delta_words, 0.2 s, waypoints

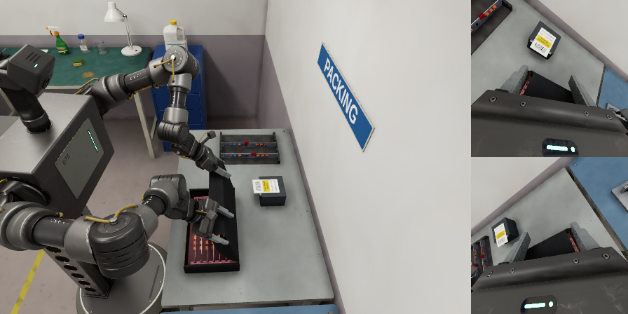R -12 847 500, 71 70 3, -18 22 -96, 82. L -27 846 765, 71 70 5, 29 -23 -93, 82. Base. Camera 1086, 1 71 70, 100 -2 0

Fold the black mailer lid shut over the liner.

R left 39 down 31 away 1 tipaway 1 tipleft 1 close 1 L left 38 down 31 near 8 tipleft 1 close 1 B500500500
